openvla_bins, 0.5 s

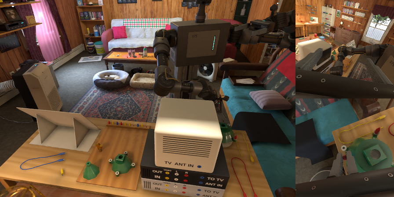R 488 122 1108, 61 76 24, -33 52 -79, 11. L 500 -347 888, -94 30 -15, -29 -51 81, 110. Camera 1600, -3 -84 -54

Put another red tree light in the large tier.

130 130 129 128 126 126 18 128 128 128 128 128 128 255
